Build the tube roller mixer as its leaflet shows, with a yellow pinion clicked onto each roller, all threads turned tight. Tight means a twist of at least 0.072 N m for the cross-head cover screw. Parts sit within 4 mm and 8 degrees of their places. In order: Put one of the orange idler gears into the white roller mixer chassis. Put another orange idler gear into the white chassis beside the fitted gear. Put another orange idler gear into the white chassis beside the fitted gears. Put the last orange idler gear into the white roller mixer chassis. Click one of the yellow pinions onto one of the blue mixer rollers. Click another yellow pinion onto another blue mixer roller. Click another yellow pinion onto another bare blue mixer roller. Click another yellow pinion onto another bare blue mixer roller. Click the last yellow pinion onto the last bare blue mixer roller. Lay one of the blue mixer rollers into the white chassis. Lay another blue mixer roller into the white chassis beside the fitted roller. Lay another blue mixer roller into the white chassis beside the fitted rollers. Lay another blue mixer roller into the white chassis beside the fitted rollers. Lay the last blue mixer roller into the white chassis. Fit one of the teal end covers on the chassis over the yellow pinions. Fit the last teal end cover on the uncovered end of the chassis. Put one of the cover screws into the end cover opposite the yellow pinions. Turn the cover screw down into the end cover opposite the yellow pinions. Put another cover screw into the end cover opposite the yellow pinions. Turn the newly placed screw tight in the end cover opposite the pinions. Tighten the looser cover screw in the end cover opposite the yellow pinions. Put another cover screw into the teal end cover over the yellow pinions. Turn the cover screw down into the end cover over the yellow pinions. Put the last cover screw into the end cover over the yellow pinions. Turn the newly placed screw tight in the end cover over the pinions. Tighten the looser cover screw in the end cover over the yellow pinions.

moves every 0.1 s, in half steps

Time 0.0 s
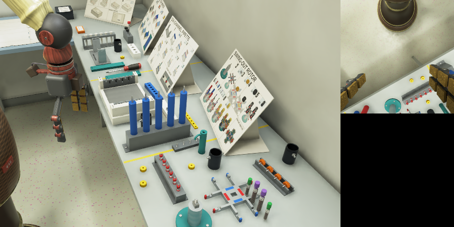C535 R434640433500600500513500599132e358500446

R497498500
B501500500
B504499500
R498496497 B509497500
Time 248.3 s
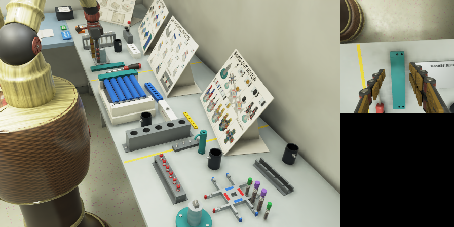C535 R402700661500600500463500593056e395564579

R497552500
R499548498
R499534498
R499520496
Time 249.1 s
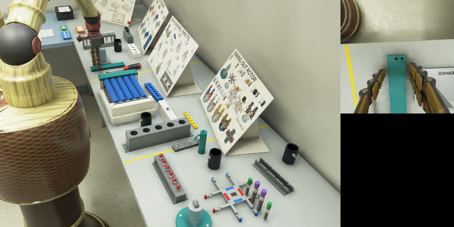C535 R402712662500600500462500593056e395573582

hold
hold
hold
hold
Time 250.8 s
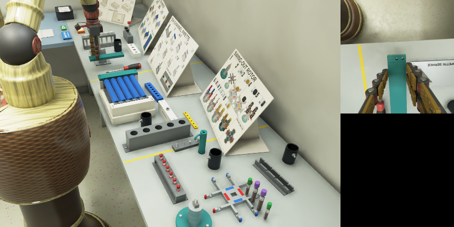C535 R402693662500600501463499593040e395561578

R512370493500486500500
R526384485499472498500
R547428476497454500500
R562468470497440500500
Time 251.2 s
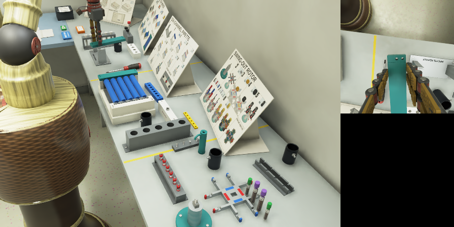C535 R408674659500600500443500582040e397547570

R570498464497432500500
R570498464500430500500
R566494462500430500500
R564494459499430498500
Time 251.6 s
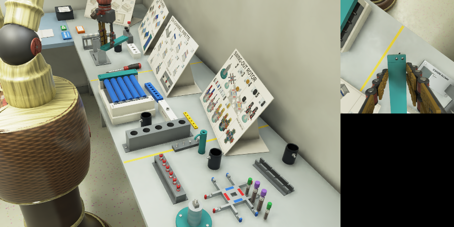C535 R422674652499600500411499546040e404544567

R563496457499430498500
R564496459500432500500
R561496458500432500500
R560496457500430500500
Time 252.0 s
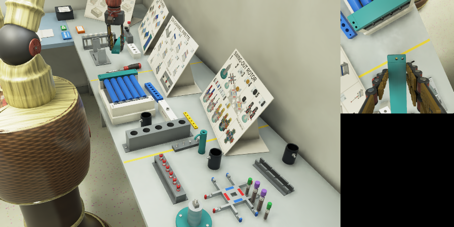C535 R435674644500600500400500500040e410541563

R559496455500430500500
R558496453500430500500
R558496453502430499500
R556494452502430499500
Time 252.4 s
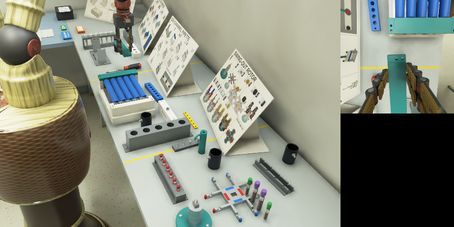C535 R447674635500600500411500453040e417538559

R552496450500430500500
R553494451499430498500
R552496450499430498500
R549496449500430500500
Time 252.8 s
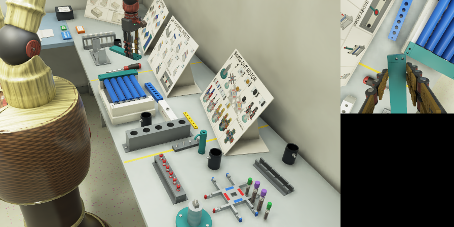C535 R456674627500600499439499421040e422536554

R547496449500432500500
R547496446500432500500
R545496448502430499500
R544496446502430499500
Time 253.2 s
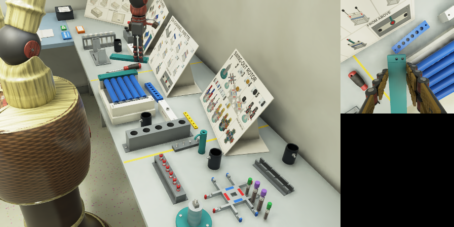C535 R467674616500600500488500401040e427534548

R541496448500434500500
R536496452500440500500
R530494460500448500500
R523496467500458500500
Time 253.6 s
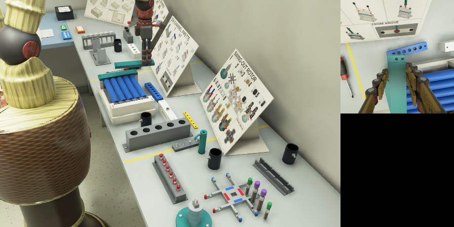C535 R474674607500600501527501404040e431532544

R515496476499472498500
R508496484499484498500
R501496492500492500500
hold
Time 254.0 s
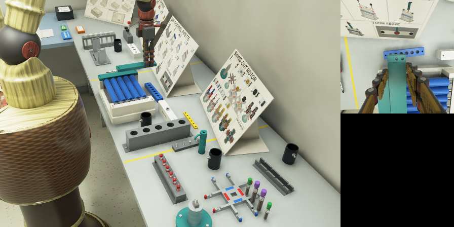C535 R476674605500600500538500407040e432531542

hold
hold
B500499500
B497493500
B491482500
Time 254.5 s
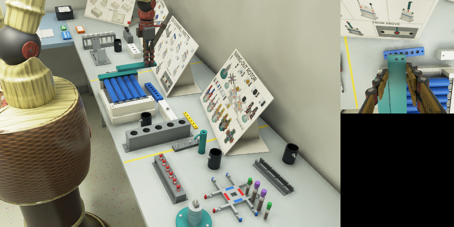C535 R476674604500600500538500407040e432531541

B483469500
B477458499
B474451499
B472447499
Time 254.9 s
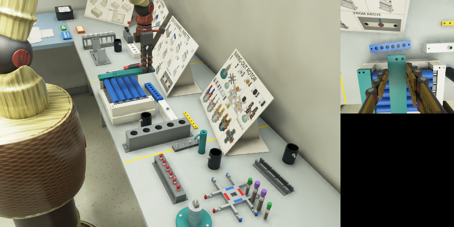C535 R474674586500600500538500407040e430530523

B472447499
B475452499
B479460500
B485472500
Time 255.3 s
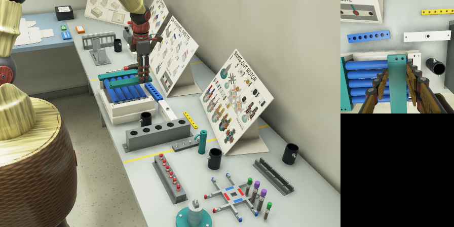C535 R472674564500600501537501407040e428532503

B492485500
hold
hold
hold
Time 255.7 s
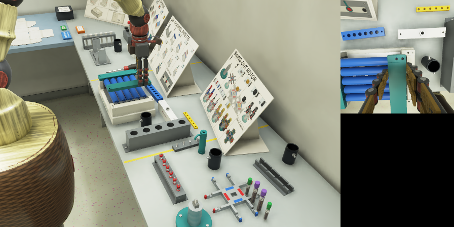C535 R472675561500600500537500407040e427532499

hold
R499490488
hold
hold
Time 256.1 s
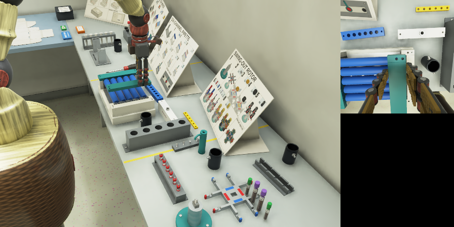C535 R472674560500600500537500407040e427531498

hold
hold
hold
R496506495
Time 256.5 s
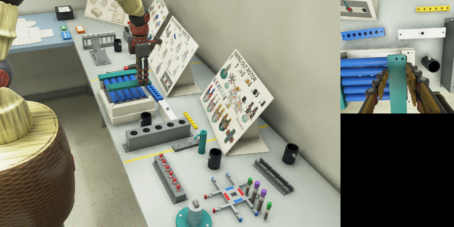C535 R472674561500600500537500407040e427531498

R496518495
R496530495
R498532497
R496526495
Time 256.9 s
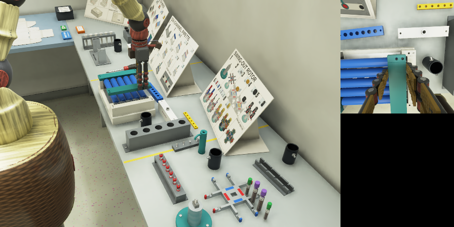C535 R471680560500600500537500407040e429535500

R498514497
R498504497
hold
hold
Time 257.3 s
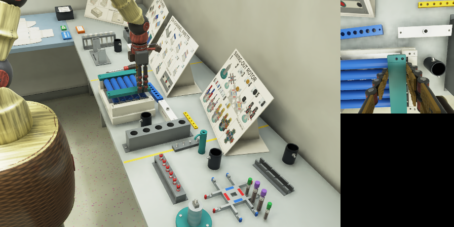C535 R471682560500600500537500407040e429536501

hold
R505498486
R511500474
R516502462
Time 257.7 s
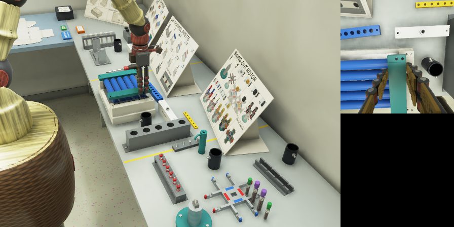C535 R473683558500600500537500407040e430536500

R517504459502498499500
R513510467
R507514482
R500516493
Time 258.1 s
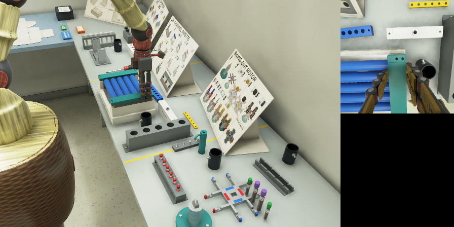C535 R475686552501600501538501408040e432536498

R499514498
R499510498
R500506497500500500513
R499502496
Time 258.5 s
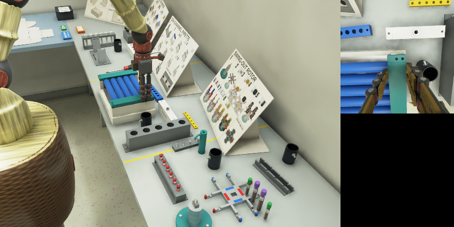C535 R475689552501600500538500408040e433538499

hold
hold
hold
hold
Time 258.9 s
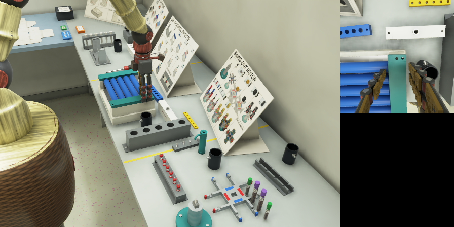C535 R475689552501600500538500408053e433538499

hold
hold
R498480497500502500500
R499462496500506500500
R504444492502520499500
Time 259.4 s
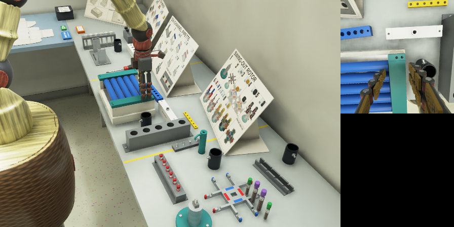C535 R475685552501600501536500407053e432536498

R511440479500536500464
R527452457500550500500
R544470436501560502500
R554488419500564503500
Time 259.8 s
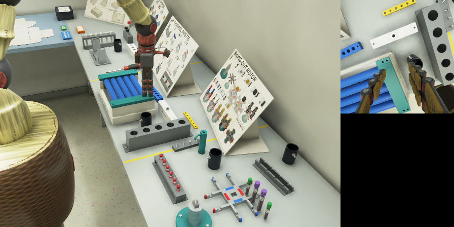C535 R480677545501600501506501400053e432530491

R560494414498566501500
R557496411497564500500
R556496412499564498500
R557496411499564498500
